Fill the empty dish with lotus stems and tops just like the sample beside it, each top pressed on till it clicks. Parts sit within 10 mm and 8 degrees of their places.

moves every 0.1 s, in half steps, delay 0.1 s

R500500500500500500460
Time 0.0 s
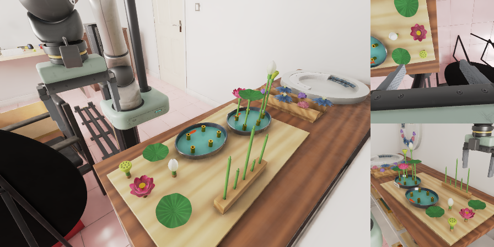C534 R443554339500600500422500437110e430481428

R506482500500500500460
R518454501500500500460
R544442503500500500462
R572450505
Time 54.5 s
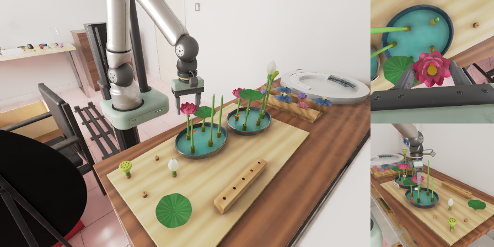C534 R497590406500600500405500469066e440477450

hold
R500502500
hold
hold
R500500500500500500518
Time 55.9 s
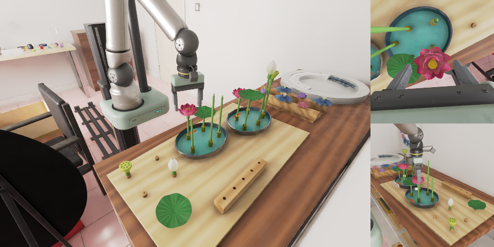C534 R497584406500600500405500469084e436476452

hold
hold
hold
R500502500500500500460
R500500500500500500460
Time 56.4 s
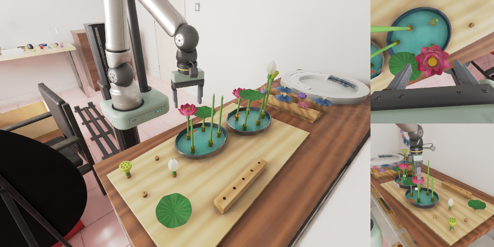C534 R497583406500600500405500469080e436476452

R500500500500500500460
R500500500500500500460
R500500500500500500476
hold
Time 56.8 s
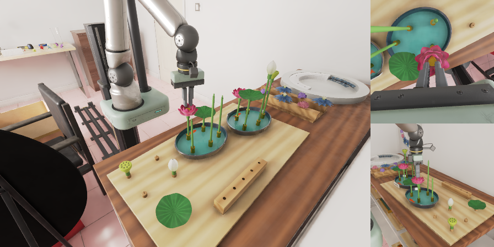C534 R497583406500600500405500469000e436476452

R500504500
R500512498
R498516498
R498518500
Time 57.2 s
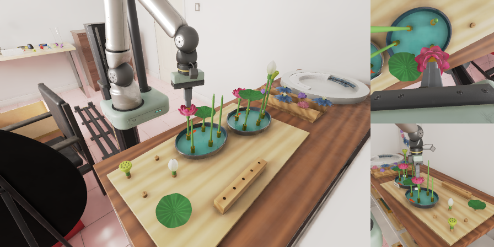C534 R497584406500600500405500469000e437476452

R500524502
R500530502
R498534500
R498534502
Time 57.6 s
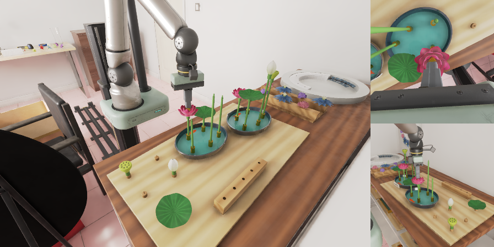C534 R497584406501600500405501469000e437476451

hold
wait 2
R498516502
R498500502
R500490500
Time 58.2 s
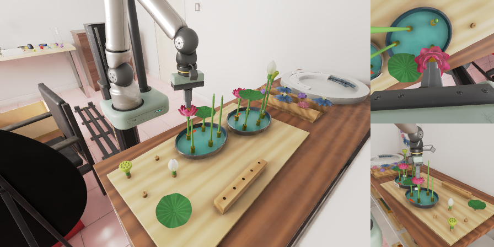C534 R497584406500600500405500469000e437476452

R500484500
R500486500
hold
hold
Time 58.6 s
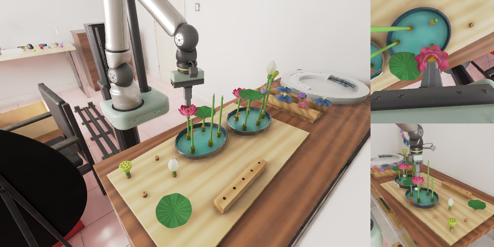C534 R497582406500600500405500469000e435476452

hold
R499472490500496500540
R496450474500494500540
R490466443500490500540
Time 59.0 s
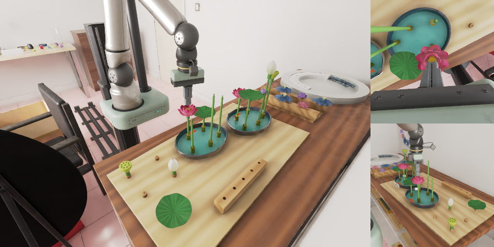C534 R497578404500600500406500467030e434476453

R488498415500484500540
R487518401500482500540
R485526401500482500529
R485528401500482500500
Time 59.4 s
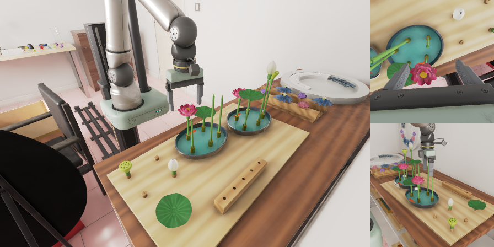C534 R495577389500600500409500458095e439477447

R485530401500482500500
R485530403498482500500
R487528403498482500500
R487528403498482500500
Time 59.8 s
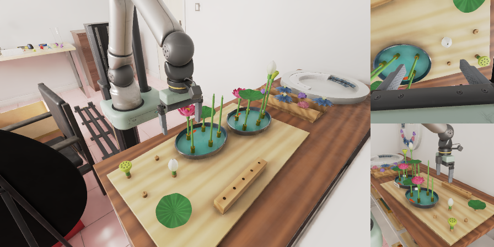C534 R492583367500600501416500446110e448483434

R485530401500484500500
R485530403500484500500
R487532405498482500500
R488542409498482500500
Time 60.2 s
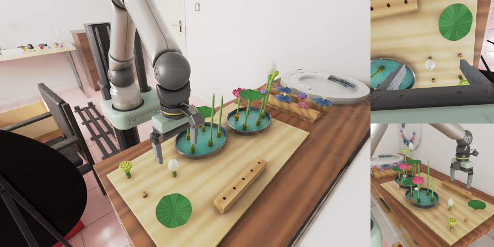C534 R489589345500600501424500435110e453492418

R490554415498482500500
R491570429498482500500
R492580445500484498500
R496578468500486498500e513546461
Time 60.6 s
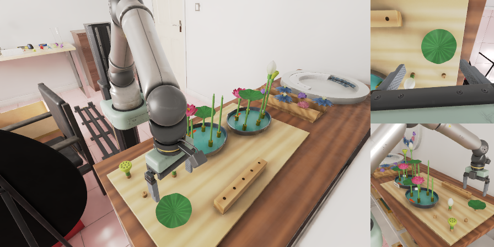C534 R487601327499600500434500425110e456505403

R497564486498490500500e514532477
R502536498
R500512500
R500500500500500500500
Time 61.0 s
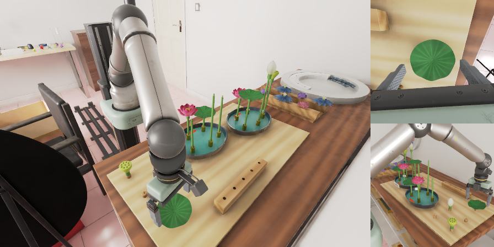C534 R487615322500600500440500420110e458513396

hold
hold
R500518500
R500534500
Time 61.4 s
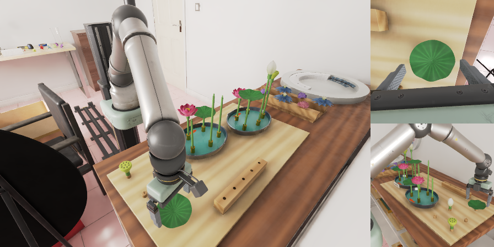C534 R487615322500600500440500420110e458513396

R500540500
R500532500
R498520500
hold
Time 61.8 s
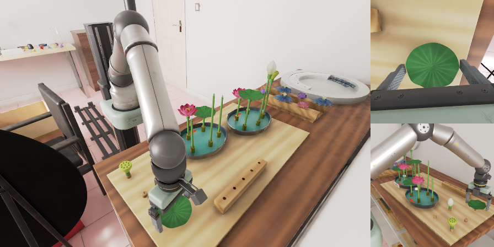C534 R487623322500600500440500420110e459517394

hold
hold
R500500500500500500479
hold
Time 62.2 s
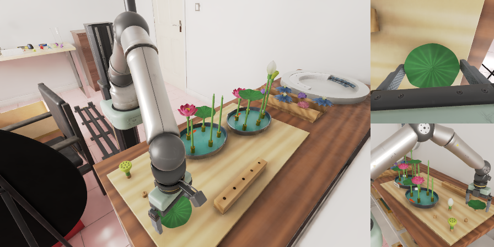C534 R486623322500600500440500420102e459516394

hold
hold
hold
hold
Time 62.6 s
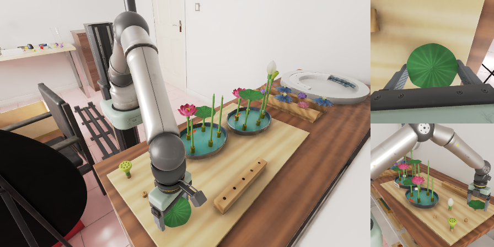C534 R486623322500600500440500420091e459516394

hold
hold
hold
hold
hold
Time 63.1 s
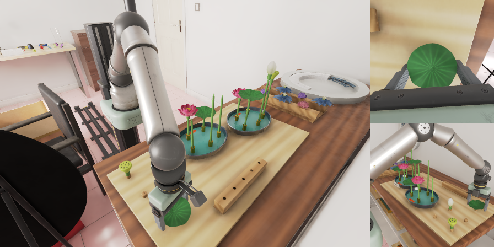C534 R486623322500600500440500420089e459516394

hold
R500478500
R502452504
R510436529
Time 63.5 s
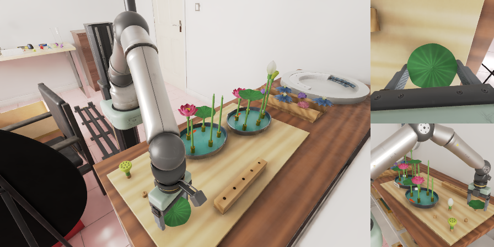C534 R486621322500600500440500420089e458516394

R516434557
R521434574
R521438578
R524440580
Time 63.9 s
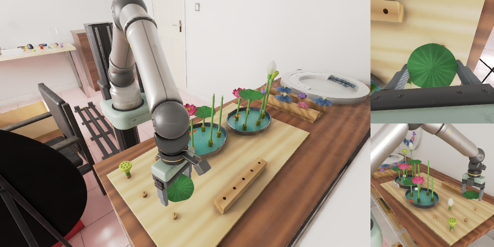C534 R490605335500600500440500420089e457500408

R524442582
R522442582
R522442582
R524442582
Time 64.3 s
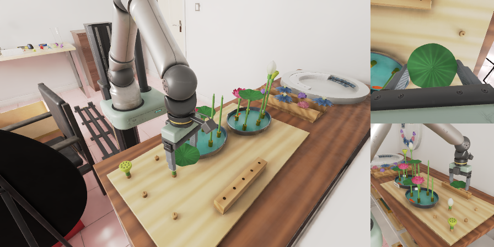C534 R495592353500600500440500420089e453489423

R524444580
R519450570
R514460555
R508478529
